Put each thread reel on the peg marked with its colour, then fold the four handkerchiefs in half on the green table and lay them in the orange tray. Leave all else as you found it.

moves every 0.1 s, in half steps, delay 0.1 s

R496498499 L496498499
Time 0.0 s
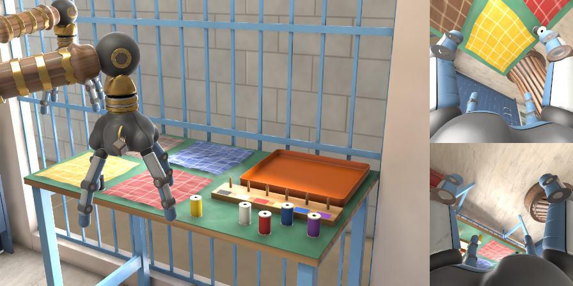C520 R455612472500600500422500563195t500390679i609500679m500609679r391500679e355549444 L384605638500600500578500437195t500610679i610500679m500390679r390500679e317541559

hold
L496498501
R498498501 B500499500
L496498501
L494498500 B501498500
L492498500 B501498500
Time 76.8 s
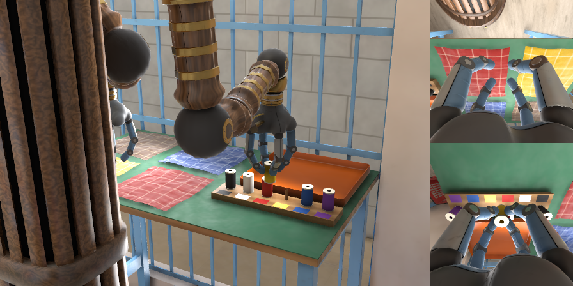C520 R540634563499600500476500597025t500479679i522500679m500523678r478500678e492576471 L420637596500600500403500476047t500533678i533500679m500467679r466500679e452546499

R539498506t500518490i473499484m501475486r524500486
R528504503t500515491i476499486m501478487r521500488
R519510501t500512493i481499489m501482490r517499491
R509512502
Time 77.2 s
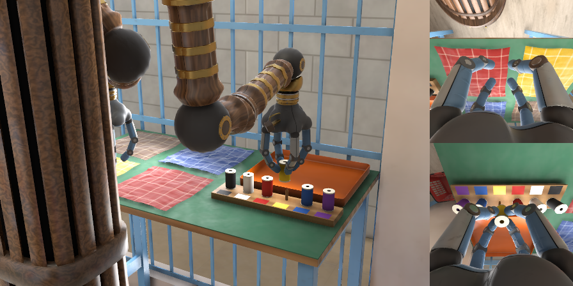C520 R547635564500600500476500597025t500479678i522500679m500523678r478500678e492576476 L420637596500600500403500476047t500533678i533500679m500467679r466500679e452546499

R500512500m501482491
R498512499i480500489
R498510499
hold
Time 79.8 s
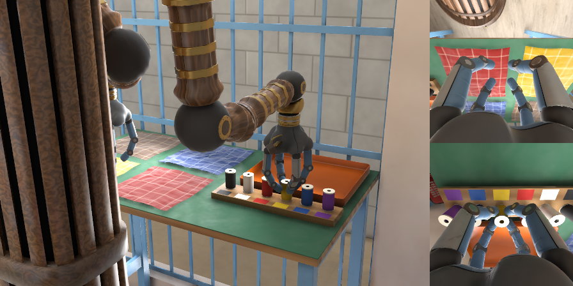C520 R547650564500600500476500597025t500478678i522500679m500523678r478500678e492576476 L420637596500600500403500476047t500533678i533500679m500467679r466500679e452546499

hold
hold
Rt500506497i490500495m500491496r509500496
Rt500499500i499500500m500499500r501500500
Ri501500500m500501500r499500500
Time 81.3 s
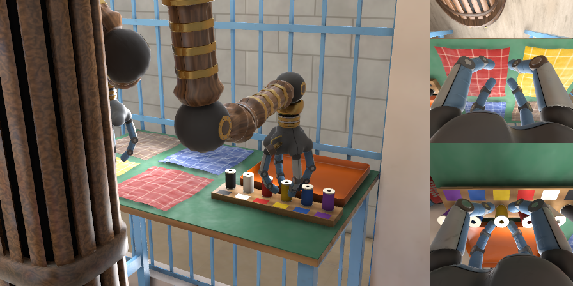C520 R547650564500600500476500597048t500466679i534500679m500533679r466500679e492576476 L420637596500600500403500476047t500533678i533500679m500467679r466500679e452546499

R498482499
R498474501
R498466499
R498460499
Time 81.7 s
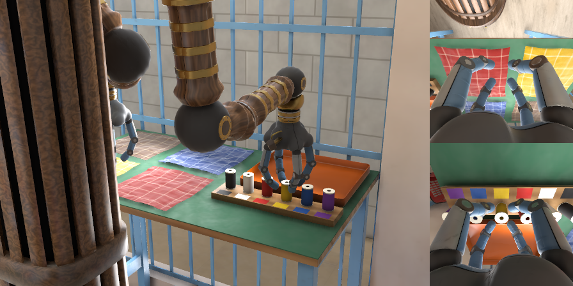C520 R547644564500600500476500597048t500466679i534500679m500533679r466500679e492576475 L420637596500600500403500476047t500533678i533500679m500467679r466500679e452546499

R496460499m500501500r499500500
R486468502
R475478501t500499500i501500500m500501500
R461486500
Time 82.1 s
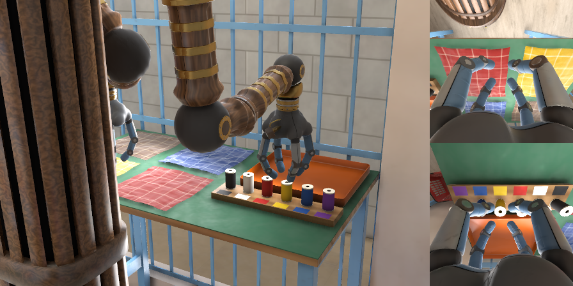C520 R544637564500600500476500597049t500466679i534500679m500534679r466500679e492576474 L420637596500600500403500476047t500533678i533500679m500467679r466500679e452546499

R451494501t500499500m500501500r499500500
R438498502i501500500
R426502502t500499500i501500500m500501500
R422502503e507500473
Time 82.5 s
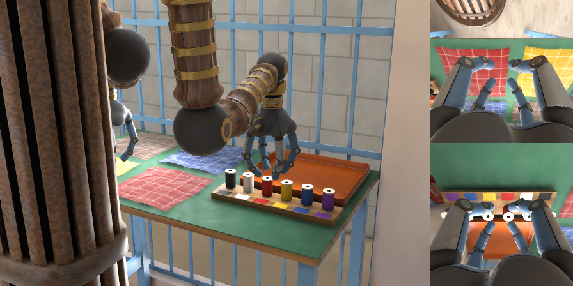C520 R532637565501600500476500597051t500465679i535500679m500535679r465500679e492576468 L420637596500600500403500476047t500533678i533500679m500467679r466500679e452546499

R422502503t500499500i501500500m500501500r499500500
R422502503
R424504502t500499500i501500500m500501500r499500500 Lt500501500i501500500m500499500r499500500
R424502502 L498502499
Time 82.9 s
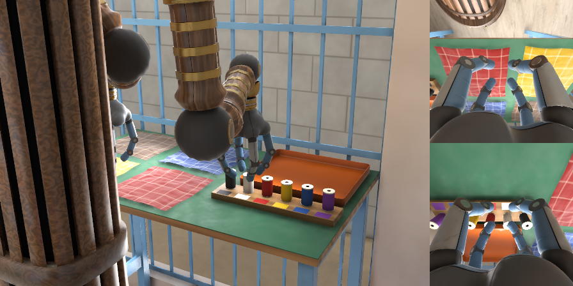C520 R515638565501600500476500597053t500464679i536500679m500536679r464500679e493576463 L420637596500600500403500476047t500533678i534500679m500467679r466500679e452546499

R422502503t500499500i501500500m500501500r499500500 L498506499t500502500i501500500m500498500r499500500
R422502503m500501500 L498510499i501500500m500499500
R424502502t500499500i501500500m500501500r498500500 L498512499i502500500m500499500r499500500
R424502502i501500500m500501500 L499516498m500499500
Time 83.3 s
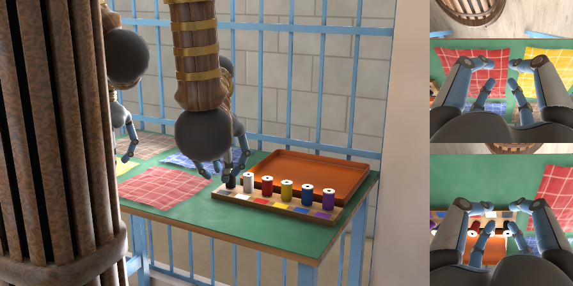C520 R498639566501600500476500597055t500463679i537500679m500537679r463500679e493576462 L420639595500600500403500476050t500535678i535500679m500465679r465500679e452547499

R424504502 L499518498t500501500m500498500r498500500
R426508503 L497520497
R428512503 L497520497t500501500i501500500
R433516504 L499518498r499500500
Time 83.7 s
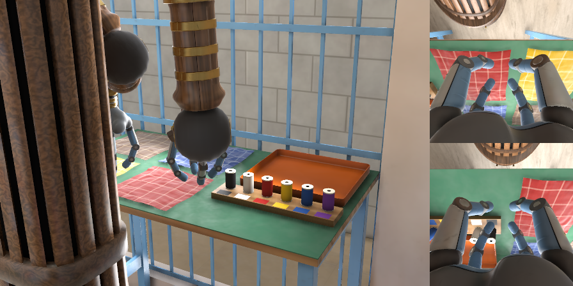C520 R481641567501600500476500597056t500462679i537500679m500538679r462500679e492576463 L420644595500600500403500476053t500536678i536500679m500463679r464500679e451548499

R435520505 L499518498t500502500i502500500m500499500r499500500
R439526506 L499520496i501500500r499500500
R444530507 L499520496
R452530507 L499520498
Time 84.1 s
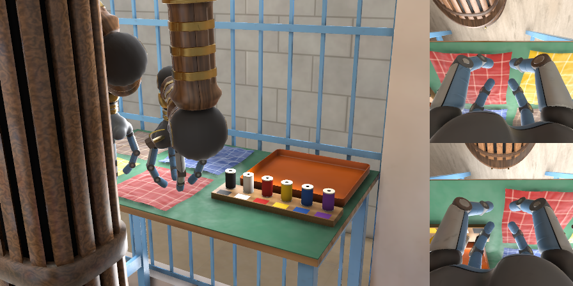C520 R468647568501600500476500597056t500462679i538500679m500538679r462500679e490576467 L421648595500600500403500476056t500538678i537500679m500463679r463500679e450548500

R459530503 L499522498
R469532502 L498524499
R478530502 L498526499
R488526501 L498524499
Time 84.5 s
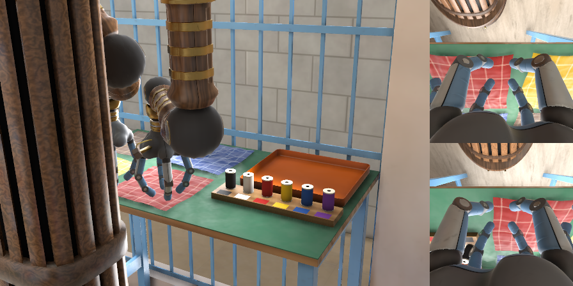C520 R461654569501600500476500597056t500462679i538500679m500538679r462500679e488577469 L421654595500600500403500476056t500538678i537500679m500463679r463500679e449550501

R496522499 L499524498
R499520498 L499520498
R499518498 L499516498
R499512498 L499512498
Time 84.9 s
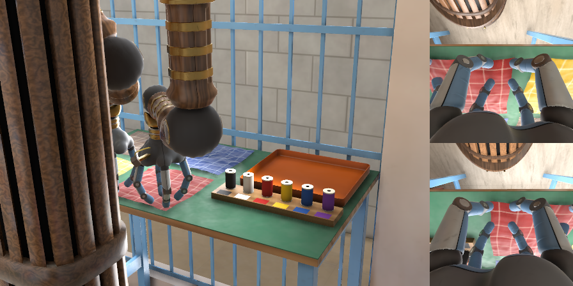C520 R461659569500600500476500597056t500462679i538500679m500538679r462500679e488577470 L421659595500600500403500476056t500538678i537500679m500463679r463500679e448551502

R499508498 L498510499
R499508498 L498508499
R499506498 L500506500
R500504500 L500504500
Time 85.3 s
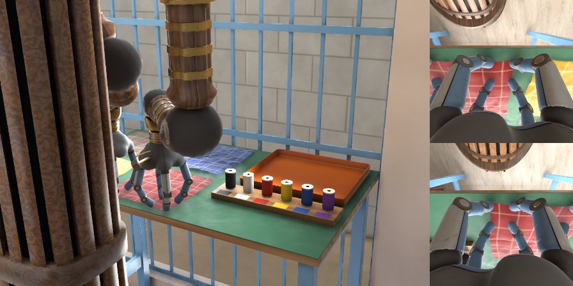C520 R461661569500600500476500597056t500462679i538500679m500538679r462500679e488577470 L421661595500600500403500476056t500538678i537500679m500463679r463500679e448551502

hold
R498500499
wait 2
R499502498 L499502498
Rt500502500i498500500m500498500r503500500 Lt500498500i498500500m500502500r502500500
R498502501t500504498i495500498m500495498r505500498 Lt500497499i494500498m500506498r506500498
Rt500510496i486500495m500486495r514500495 Lt500489496i482500493m500518493r518500493
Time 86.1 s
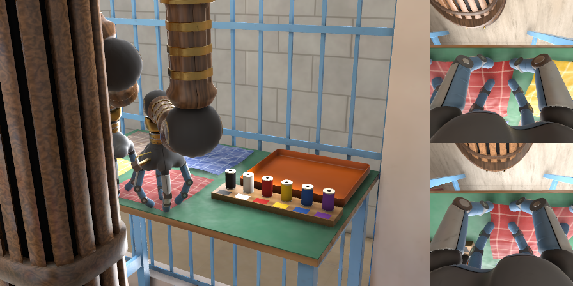C520 R461661569500600500476500597053t500464679i536500678m500536679r464500679e488577470 L421661595500600500403500476053t500537678i536500678m500464678r465500678e447551502

Rt500515494i479500491m500479491r521500491 Lt500482492i472500487m500527487r527500487
Rt500511496i484500493m500484493r516500493 Li479500490m500521490r521500490
Rt500504499i494500498m500494498r506500498 Lt500494499i493500498m500507498r507500498
Rt500491506i514500508m500514508r487500508 L501500498t500513507i517500510m500483510r483500510
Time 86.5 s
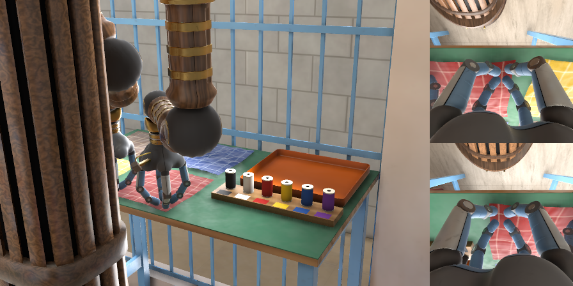C520 R461661570500600500476500597021t500477673i518500671m500518671r482500671e488577470 L421662595500600500403500476012t500520671i512501668m500488668r488500668e447552502

R498498501t500492505i513500508m500513508r488500508 Lt500512508i518499511m500482511r482500511
Rt500495502i507500504m500506504r493500504 Lt500508504i511499506m500489506r489500506
R498500501t500504499i494500498m500493498r506500498 L500498500t500499500i498500499m500502499r502500499
Rt500500501i501500501m500501501r498500501 Lt500501502i502500501m500497502r496500502
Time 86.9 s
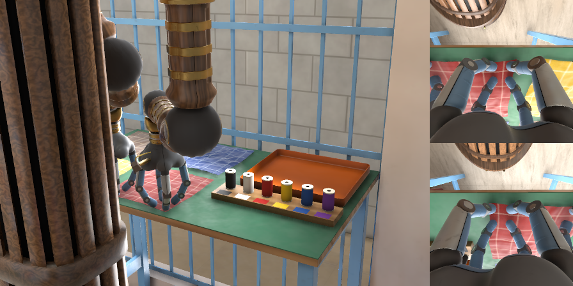C520 R460661570500600500476500597039t500470678i529500678m500528678r472500678e487577470 L421661595500600500403500476037t500529678i528500678m500473678r473500677e448551502

Rt500498501i502500501m500502501r498500501 Lt500502501i502500501m500497501r497500501
R498498501t500506497i491500496m500491496r509500496 L499500498t500494497i491500496m500509496r509500496
R498500501t500515493i478500489m500478489r522500489 Lt500486493i478500489m500522489r523500489
Rt500518491i475500486m500474486r525500486 Lt500482491i474500486m500526486r526500486
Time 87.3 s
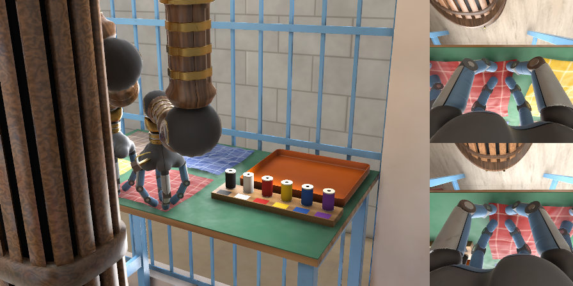C520 R460661570500600500476500597019t500478675i518500673m500517674r482500673e487577471 L421662595500600500403500476021t500523675i518500674m500482674r482500674e448551502

Rt500510495i485500492m500485492r515500492 Lt500489495i484500491m500516491r517500491
Rt500488507i517501509m500517509r483501509 Lt500512507i517499509m500483509r483499509
Ri515501509m500514508r485502509 Lt500513507i516499509m500484509r484498509
Rt500493504i508501505m500507505r492501505 L501500498t500507504i508499505m500492505r492499505
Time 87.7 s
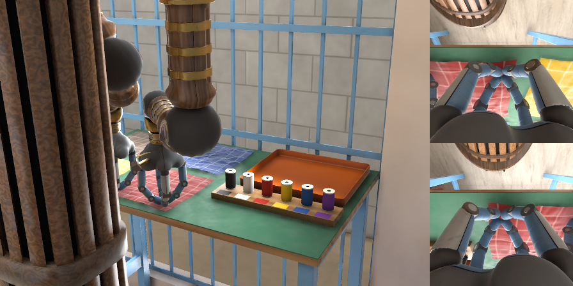C520 R460661570500600500476500597024t500476677i521500676m500520676r479500676e487577471 L421662595500600500403500476026t500524677i520500676m500479676r480500676e448551502

R498498501t500499502i503500503m500503503r497500503 Lt500502502i503500503m500497503r497500503
R498500501t500501500i498500500m500499500r502500500 L502500499t500498502i500500502m500501502r500500502
R498500501t500510495i486500492m500486492r514500492
Rt500500501i501500500m500501500r499500500 Lt500492496i488500494m500512494r512500494
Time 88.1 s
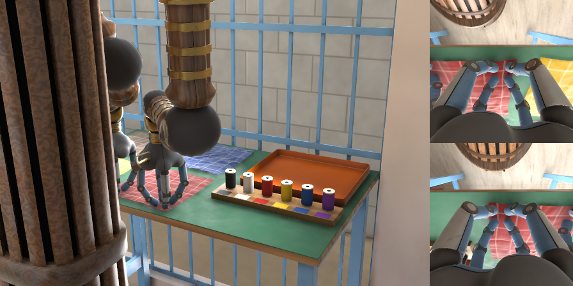C520 R460661570500600500476500597014t500481675i515500674m500515674r485500674e487576471 L422661595499600500403499476026t500524679i522500679m500478679r478500679e448551502

Rt500504499i495500498m500494498r506500498 Lt500483491i475500486m500524486r524500486
Rt500507496i489500495m500489494r511500495 Lt500500501i503500501m500497501r497500501
Rt500498501i504500502m500503502r496500502
Rt500502500i499500500m500499500r501500500
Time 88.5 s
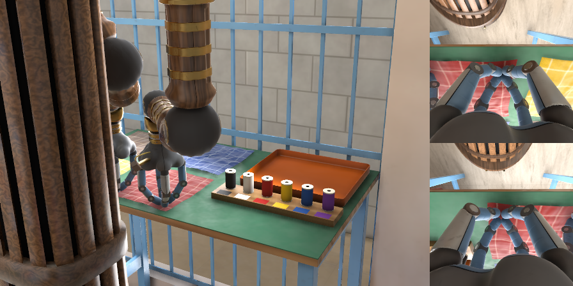C520 R460661571500600500476500597008t500484674i512499673m500512673r488499673e487577471 L422662595500600500403500476016t500518677i518500676m500482677r483500676e448551502

Rt500494504i508501505m500508505r492501505 Lt500503502i503500502m500498502r497500502
R498500501t500498501i502501501m500502501r498500501 Lt500497499i492500497m500508497r508500497
Rt500506497i490500495m500490495r510500495 L499500498t500491495i484500492m500516492r516500492
Rt500499501i501500501m500501501r499500501 Lt500488493i481500489m500519489r519500489
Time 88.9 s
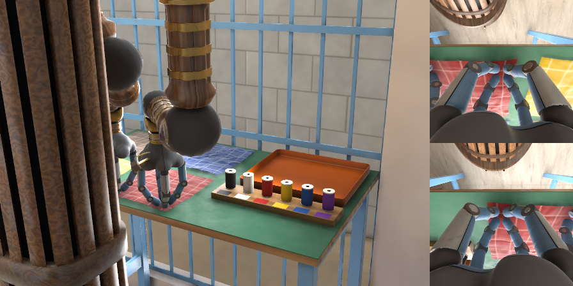C520 R460662571500600500476500597009t500484675i513500674m500512674r487500674e487577471 L422662595500600500403500476005t500514675i511501674m500489674r489501674e448551502

Rt500505498i494500497m500494497r507500497 L499500498t500504503i507500504m500493504r493500504
Rt500509495i487500492m500487492r513500492
R498498499t500500503i503500504m500504504r497500504 Lt500506503m500492504r492499504
R498498501t500499501i500501501m500499500r500501500 L499500498t500499499i496499498m500505498r504499498
